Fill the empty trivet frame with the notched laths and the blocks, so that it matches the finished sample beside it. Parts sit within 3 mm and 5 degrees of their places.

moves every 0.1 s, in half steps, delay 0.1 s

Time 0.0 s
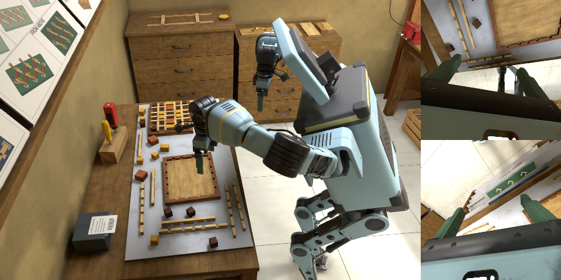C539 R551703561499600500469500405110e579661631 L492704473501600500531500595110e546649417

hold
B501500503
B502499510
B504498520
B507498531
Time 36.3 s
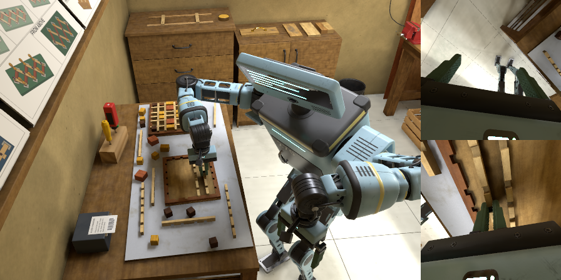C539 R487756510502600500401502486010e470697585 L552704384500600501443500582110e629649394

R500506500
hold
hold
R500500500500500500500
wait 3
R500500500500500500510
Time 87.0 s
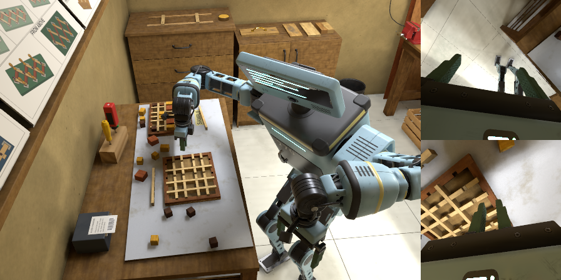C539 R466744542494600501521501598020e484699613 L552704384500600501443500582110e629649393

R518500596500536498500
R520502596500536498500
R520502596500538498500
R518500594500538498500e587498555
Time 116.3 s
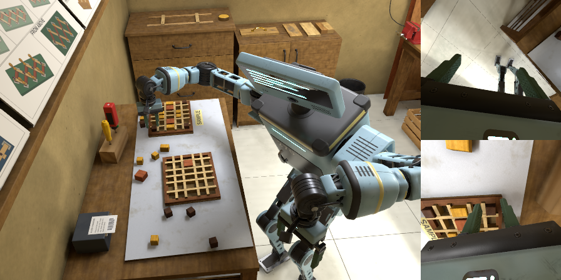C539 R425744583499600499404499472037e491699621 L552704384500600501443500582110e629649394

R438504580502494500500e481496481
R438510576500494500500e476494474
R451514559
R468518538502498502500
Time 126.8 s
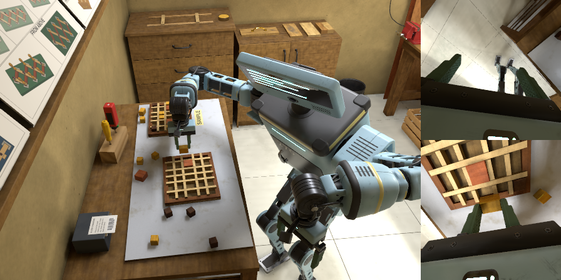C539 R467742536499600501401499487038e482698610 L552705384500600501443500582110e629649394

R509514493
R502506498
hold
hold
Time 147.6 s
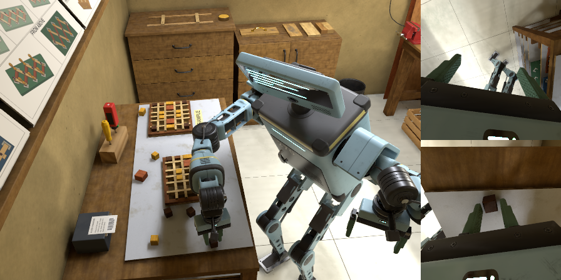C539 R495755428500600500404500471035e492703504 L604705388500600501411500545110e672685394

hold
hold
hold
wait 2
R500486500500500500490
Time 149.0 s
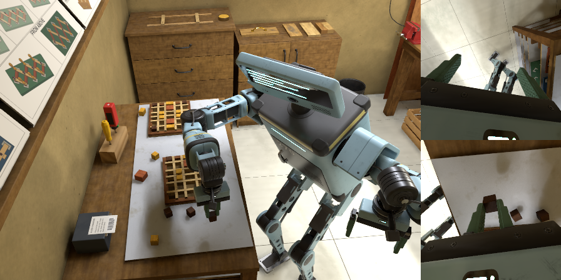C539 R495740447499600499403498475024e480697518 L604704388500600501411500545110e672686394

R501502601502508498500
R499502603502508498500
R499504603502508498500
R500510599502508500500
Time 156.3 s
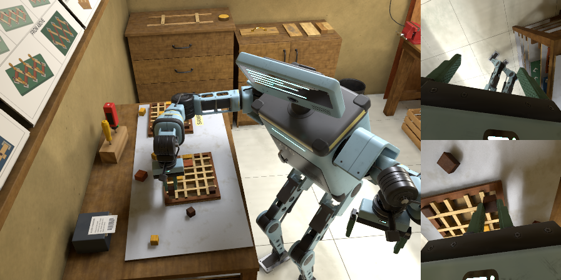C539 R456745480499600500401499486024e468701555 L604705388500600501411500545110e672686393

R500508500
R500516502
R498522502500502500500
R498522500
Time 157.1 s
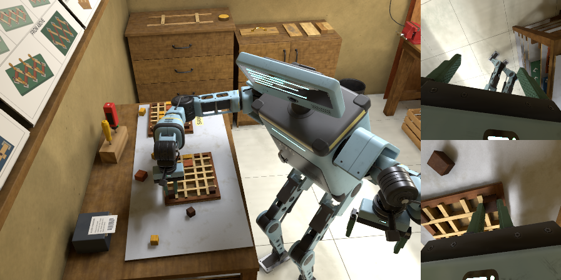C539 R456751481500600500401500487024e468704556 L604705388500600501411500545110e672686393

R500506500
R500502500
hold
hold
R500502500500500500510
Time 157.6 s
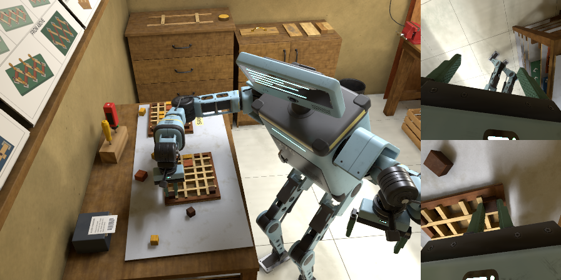C539 R456753481499600500401500487024e468705556 L604705388500600501411500545110e672686393

R500502500500500500508
hold
hold
R500492500
R500480500
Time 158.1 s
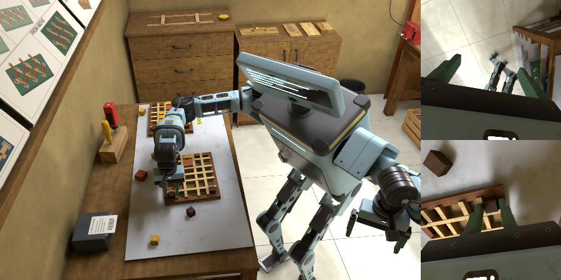C539 R456753481500600500401500487032e468705556 L604705388500600501411500545110e672686393

R496466485498500500500
R490458458492502499500
R486462431486506498503
R483478413484506500500
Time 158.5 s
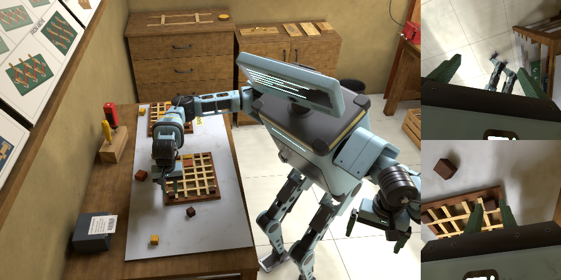C539 R455747477500600498401500487032e468702552 L604704389500600501411500545110e672686393

R480490404482506499503
R478496404480508499500
R478500404480508501500
R478502404480508501500
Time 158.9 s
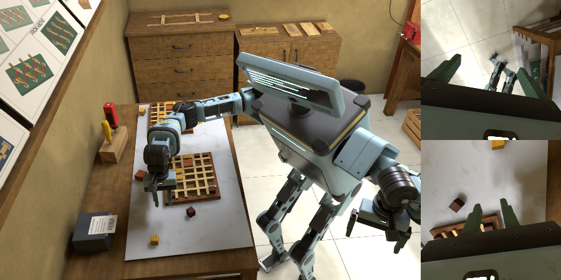C539 R451743457501599485400500493037e471701538 L604705388500600501411500545110e672686393

R478502404480508501500
R477508408480506501500
R483514427484506502500
R489518454490504502500
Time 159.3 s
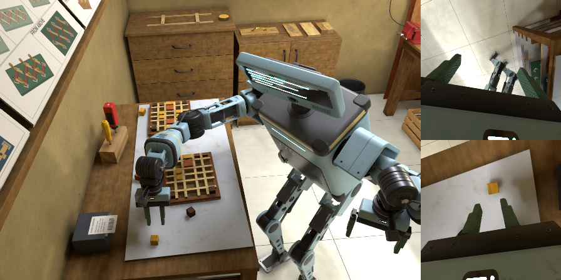C539 R446744436500596471400500498037e478701521 L604705388500600500411500545110e672685393

R493516479
hold
R498502498
hold
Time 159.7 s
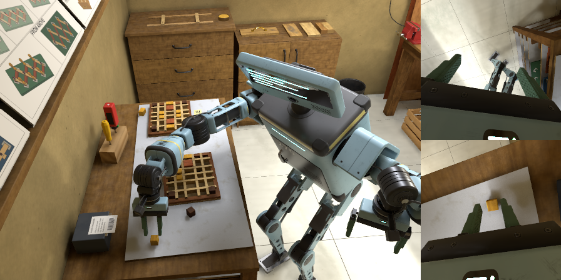C539 R445747430499594467400499500037e482702516 L604705388500600501411500545110e672686393

R500500500
R500504500
R498514500
R498524500498500498500
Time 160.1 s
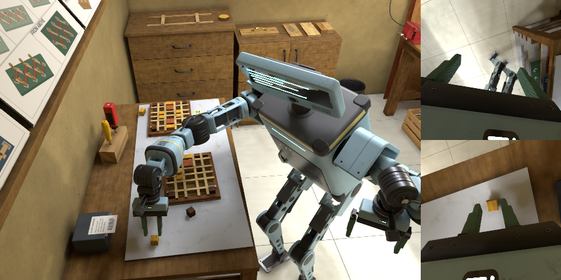C539 R445747430499594466400499500037e482702516 L604705388500600501411500545110e672686393

R500532500
R500530502
R500518500
R500508500
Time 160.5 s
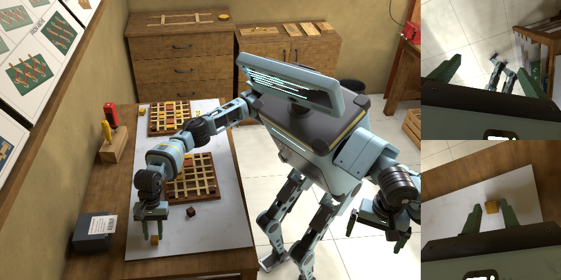C539 R444753430500594466400500500037e482706516 L604705388500600501411500545110e672686393

R500502500
hold
R500498500500500500480
hold
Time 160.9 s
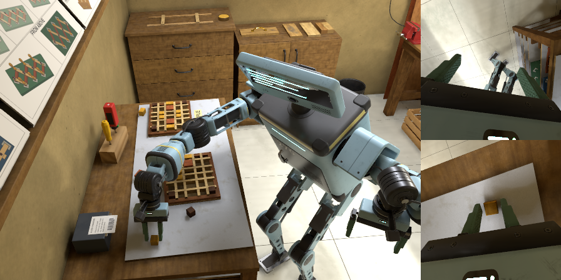C539 R444754430500594466400500500037e482706516 L604705388500600501411500545110e672686393

R500500500
hold
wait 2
R500486500500500500490
R500468502
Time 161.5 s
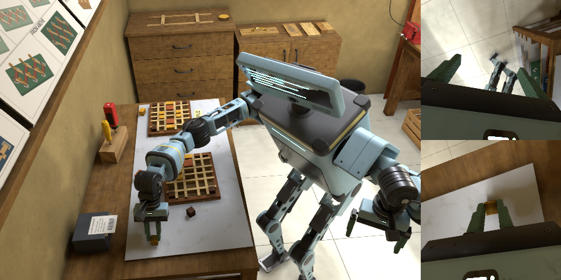C539 R444754430500594466400500500024e482706516 L604705388500600501411500545110e672686393

R505442509
R511430520
R520444539500498500500
R530474559500496500500
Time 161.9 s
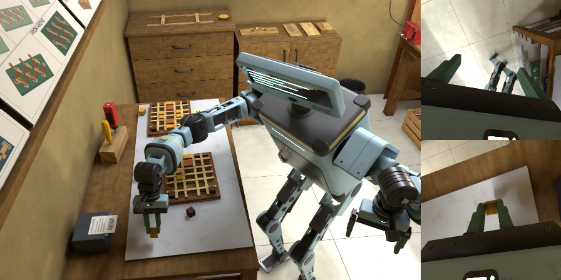C539 R445745431499594466400499500024e479701519 L604705388500600501411500545110e672686393

R538490572500496500500
R544496583500496498500
R549500590502494498500
R551502594502494498500
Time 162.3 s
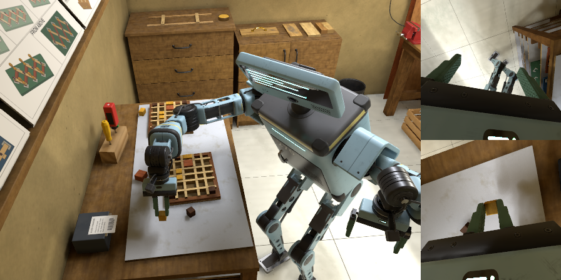C539 R453739447499594465400498497024e471703539 L604705388500600501411500545110e672686393

R551502594500494498500
R551502594501494496500
R551502594500494498500
R551502594500494498500e504498594
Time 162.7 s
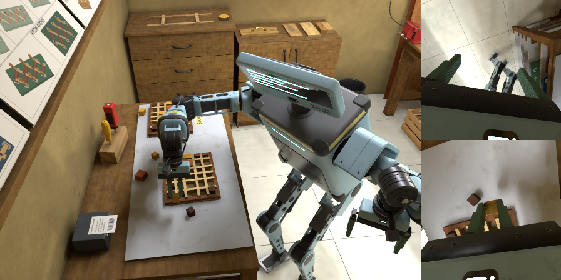C539 R464739467501594465400498493024e467706560 L604705388500600501411500545110e672686393

R551500594500494498500
R549500594
R549504592502496498500
R548512588502494498500
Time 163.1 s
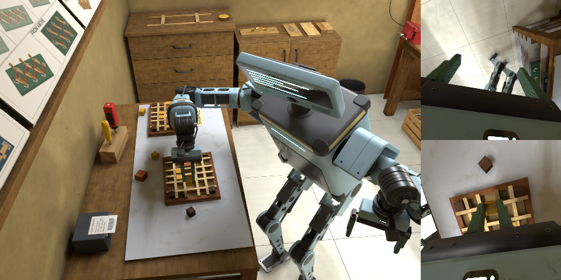C539 R475739488502594465401498490024e469705581 L604704388500600501411500545110e672686393

R540518575500494498500
R525522548
R513520524
R505514509
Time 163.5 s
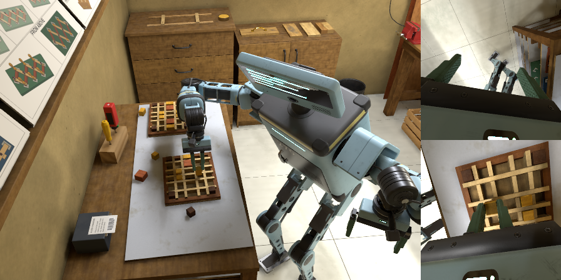C539 R483742503503594465401498487024e475706597 L604704389500600501411500545110e672686393

hold
hold
hold
R500508500
R502516500502498500500
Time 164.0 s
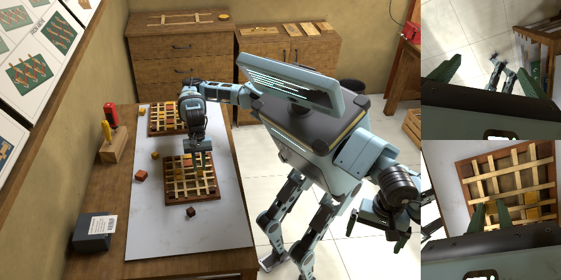C539 R483744504504594466401499487024e475706598 L604705388500600501411500545110e672686393

R502522500
R500522500
R500524500
R500524500
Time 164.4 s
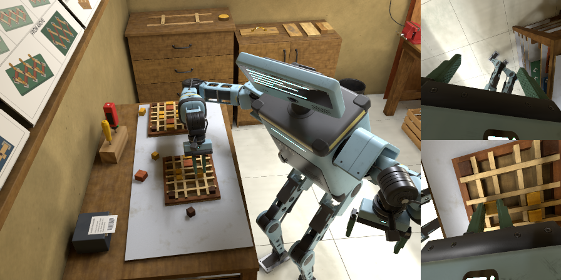C539 R484747504504594466401499486024e476708598 L604705388500600501411500545110e672686393

R500518500
R500512500
hold
hold
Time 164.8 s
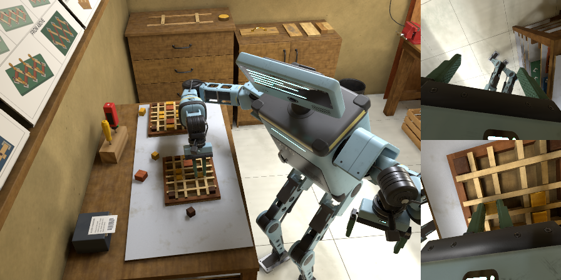C539 R484752504504594466401499486024e476709599 L604705388500600501411500545110e672686393

hold
R500502500500500500510
R500502500500500500508
hold
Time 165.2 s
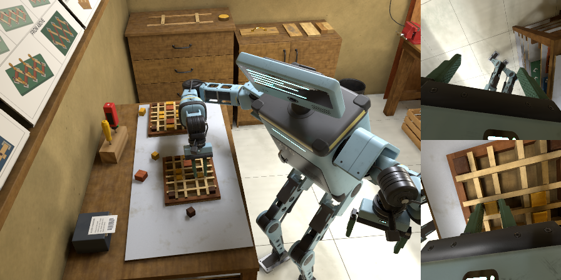C539 R484752504504594466401499486033e476709599 L604705388500600501411500545110e672686393

hold
R500492500
R498478502e499486504
R484466512502494500500e501478506
R459462530508484501500
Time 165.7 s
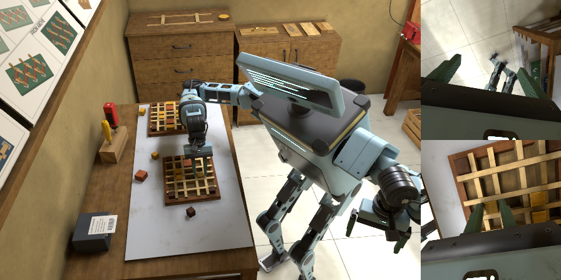C539 R484750505504594466401499486032e476708599 L604705388500600501411500545110e672686393

R439468546512474504503
R427482554514468504500
R422496559516468504503
R422500559515468506500
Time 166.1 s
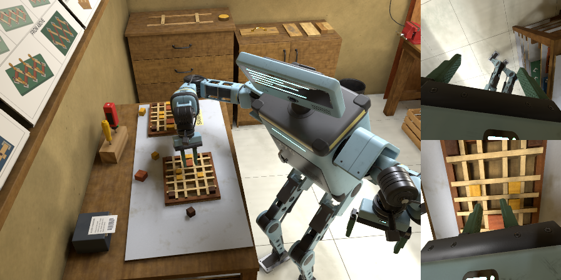C539 R472744513507596474405499469035e477704602 L604705388500600501411500545110e672686393

R423500557513468508500
R421502559513468508500
R419502559515466508500
R421502557513466510500e498490498
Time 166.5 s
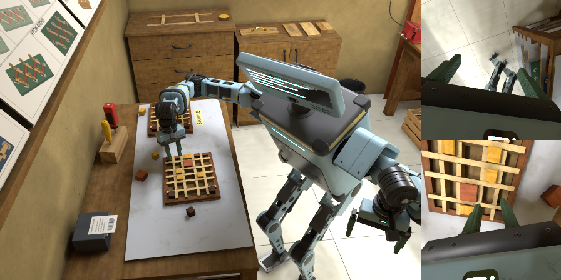C539 R455744526507599486415499447036e478704604 L604705388500600501411500545110e672686393

R421504555512468512500
R423508555512470512500
R437516543509474509500
R459520528505484507500
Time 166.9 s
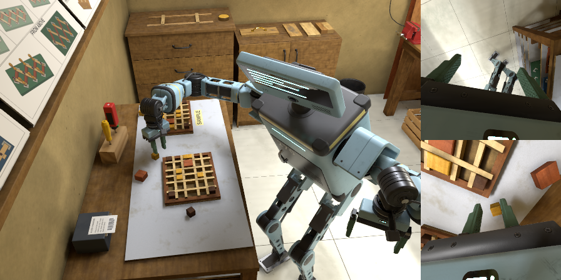C539 R438745538502600497430499428036e478703603 L604705388500600501410500545110e672686393

R480518515503492505500
hold
hold
hold
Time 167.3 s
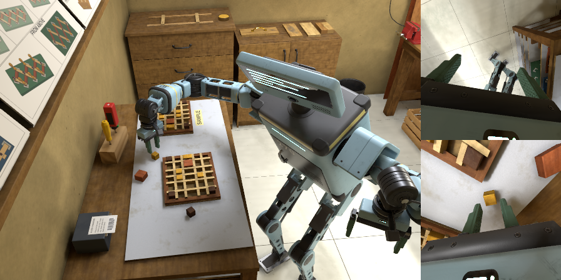C539 R432748543500600500437499423036e478703603 L604705388500600501411500545110e672686393

R500508500
R500518502502500500500
R502528502
R502534500
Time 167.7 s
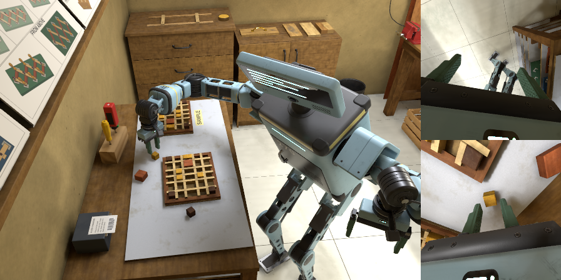C539 R432750543499600500436500423036e478704603 L604705388500600501411500545110e672686393

R500526500
R500512500
hold
R500502500
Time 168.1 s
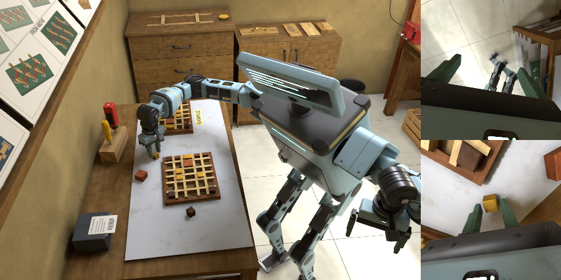C539 R432755543499600501437500423036e478705604 L604705388500600501411500545110e672686393

R500500500500500502481
hold
hold
hold
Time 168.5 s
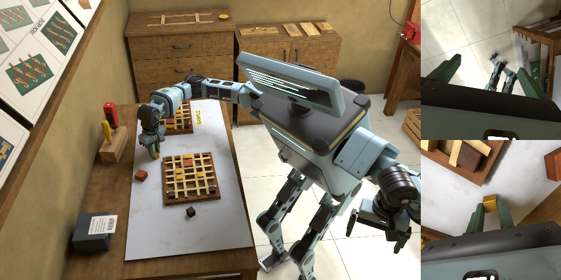C539 R432755543498600501437499423025e478705604 L604705388500600501411500545110e672686393

hold
hold
R500486500500500498490
R500466498
R507442493500504500500
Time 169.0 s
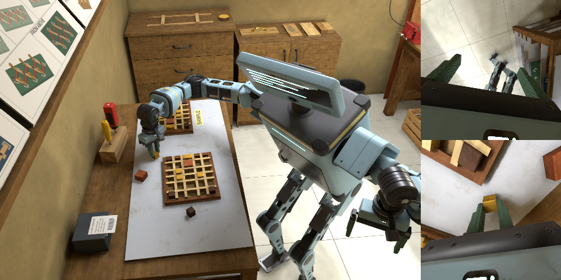C539 R432754543499600501437500423024e478705604 L604705388500600501411500545110e672686393

R522428487500510500500
R549444473500520500500
R573470460500530500500
R584490454500536500500e498492498
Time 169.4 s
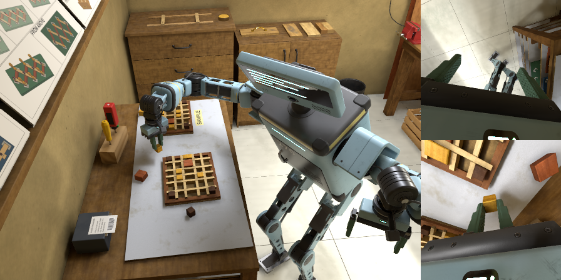C539 R440741538499600500428499430024e478702603 L604705388500600501411500545110e672686393

R588496452500536498500
R588500452500536498500
R586500452500536498500
R586502452500536500500
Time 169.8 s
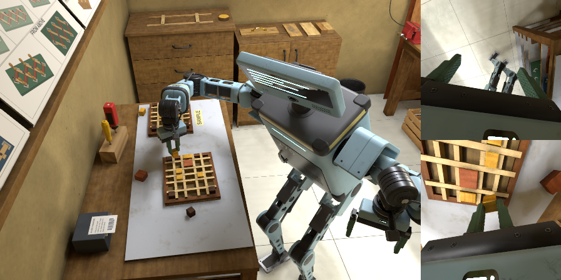C539 R458740528498600501412499452024e476702601 L604705388500600501410500545110e672686393

R586502452500536500500
R582508453500536500500
R575514459500534498500e484502461
R553520471498524498500
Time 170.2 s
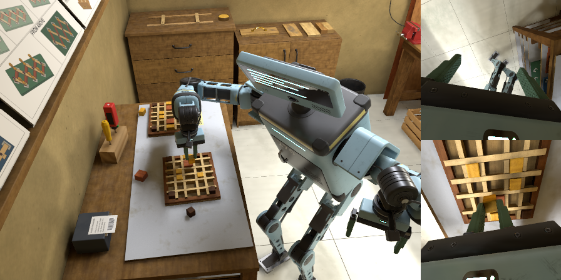C539 R476741518498600501403499477024e473703593 L604705388500600501411500545110e672686393

R529520484498514500500
R513516494
hold
hold
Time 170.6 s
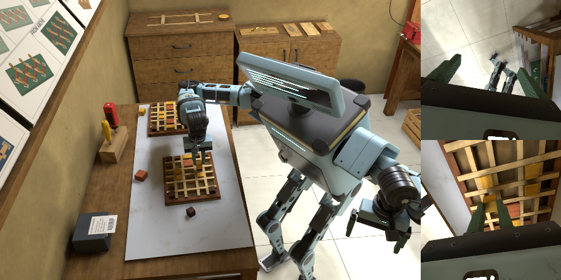C539 R482745515499600500401499486024e472704589 L604705388500600501411500545110e672686393

hold
R498508500
R498518500
R500524500
R500524500
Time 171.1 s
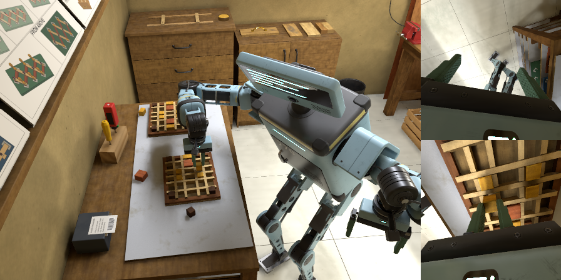C539 R482747515499600501401499486024e472705589 L604705388500600501411500545110e672686393

R500522500
R500522500
R500518500
R500512500
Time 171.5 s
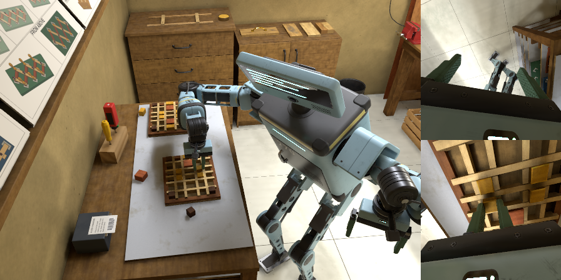C539 R482752515499600501401499486024e472707589 L604705388500600501411500545110e672686393

R500506500
hold
hold
R500502500500500500510
R500502500500500500508
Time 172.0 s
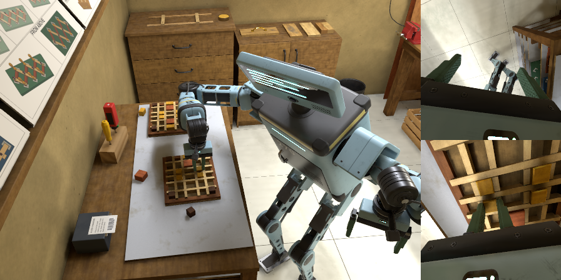C539 R482753515499600500401499486024e472707590 L604705388500600501411500545110e672686393

hold
hold
R500492500
R500480500
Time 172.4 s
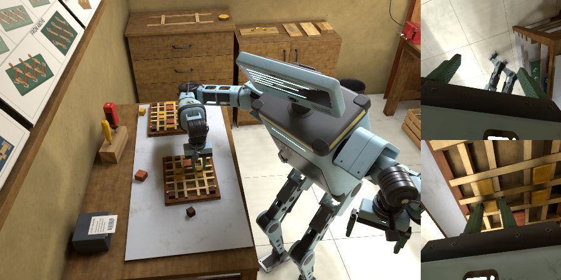C539 R482753515499600501401499486032e472708590 L604705388500600501411500545110e672686393

R484466498500504500504
R458458498500510500500
R432464496502518500506
R414478495502522500500
